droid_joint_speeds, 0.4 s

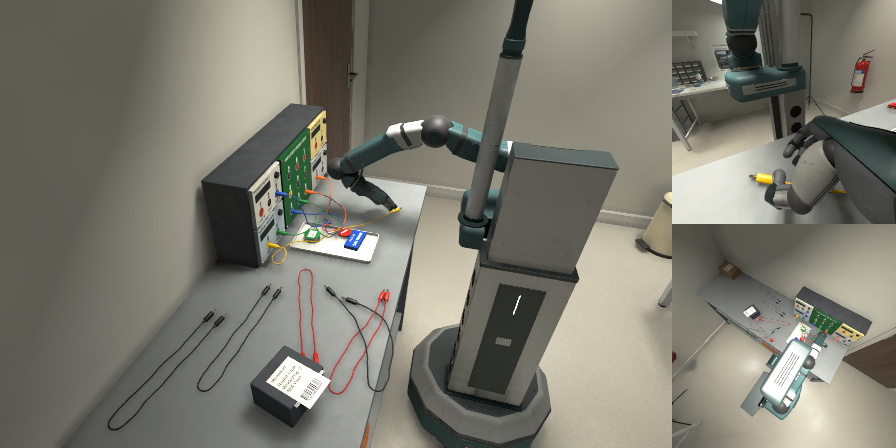R joints -89 65 61 110 -121, 103 443 43, 51 -49 -71, -70 -72 0, 11, tips 18 28 106, 17 65 108, 7 43 75. Torso joints 620. Base. Camera -1168 298 857, 78 22 -58, 27 -96 0

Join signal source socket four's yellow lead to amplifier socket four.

[0.06, 0.03, 0.09, -0.12, 0.00, 0.88, 0.000, 0.000, 0.000, 0.000, 0.000, 0.000, 0.000, 0.000, 0.000, 0.000, 0.000, 0.000, 0.000]
